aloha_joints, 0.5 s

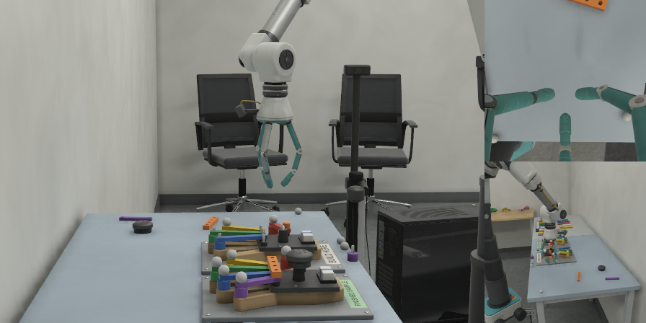R joints 59 107 -108 110 -99 42 -21, 172 -532 112, 0 0 -100, -90 -44 0, 31, tips 0 -22 200, 19 11 199, -19 11 199. Torso joints 530. Base. Camera 1352 867 458, -60 -78 -16, -79 61 0
[1.022, 1.871, -1.884, 1.913, -1.736, 0.727, -0.361, 0.18, 0.000, -0.022, 0.200, 0.019, 0.011, 0.199, -0.019, 0.011, 0.199, 0.530, 0.000, 0.000, 0.000]

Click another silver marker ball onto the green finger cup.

[1.039, 2.028, -2.164, 1.794, -1.526, 0.476, -0.552, 0.18, 0.000, -0.022, 0.200, 0.018, 0.011, 0.199, -0.019, 0.011, 0.199, 0.532, 0.000, 0.000, 0.000]
